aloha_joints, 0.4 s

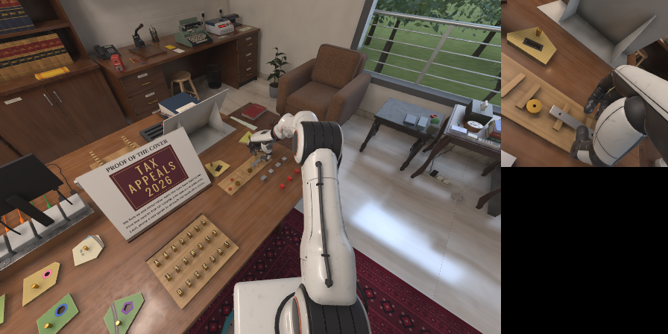R joints 6 56 69 36 46 -97, 809 43 27, 0 1 -100, 71 71 0, 13, tips 24 42 154, 25 91 157, 9 62 105, -14 57 94, -30 55 85. Torso joints 504. Base. Camera 22 150 808, 68 -5 -73, -8 -100 0
[0.103, 0.984, 1.207, 0.627, 0.808, -1.693, 0.09, 0.024, 0.042, 0.154, 0.025, 0.091, 0.157, 0.009, 0.062, 0.105, -0.014, 0.057, 0.094, -0.030, 0.055, 0.085, 0.504, 0.000, 0.000, 0.000]

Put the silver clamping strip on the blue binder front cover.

[0.103, 1.026, 1.209, 0.683, 0.760, -1.721, 0.09, 0.024, 0.043, 0.154, 0.025, 0.091, 0.156, 0.009, 0.062, 0.105, -0.014, 0.057, 0.093, -0.030, 0.056, 0.084, 0.504, 0.000, 0.000, 0.000]
